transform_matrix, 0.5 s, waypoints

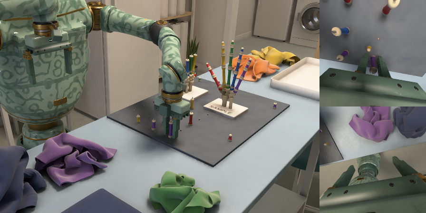R 381 -156 1040, 0 0 -100, 0 -100 0, 110. L 617 118 825, 1 -1 -100, 100 2 1, 26. Base. Camera 1238 -661 1391, -59 68 -43, 75 66 2
right matrix: 1.000 0.000 -0.001 0.381 0.000 -1.000 0.000 -0.156 -0.001 0.000 -1.000 1.040; gripper: 0.110
left matrix: -0.019 1.000 0.011 0.617 1.000 0.019 -0.007 0.118 -0.007 0.011 -1.000 0.825; gripper: 0.026
base: 0.000 0.000 0.000

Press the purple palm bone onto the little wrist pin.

right matrix: 1.000 0.000 -0.001 0.382 0.000 -1.000 0.000 -0.156 -0.001 0.000 -1.000 1.039
left matrix: -0.019 1.000 0.012 0.617 1.000 0.019 -0.007 0.119 -0.007 0.011 -1.000 0.839; gripper: 0.000
